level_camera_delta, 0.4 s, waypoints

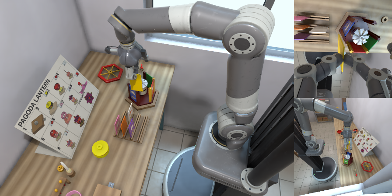R -72 691 665, 7 99 8, 24 -10 97, 0, tips 0 -12 175, 30 95 176, 0 8 178, -30 95 176. Base. Camera 970, -2 79 61, 100 2 0

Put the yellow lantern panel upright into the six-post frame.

R482495542501418498500t500512495i500500500m500480490r500500500
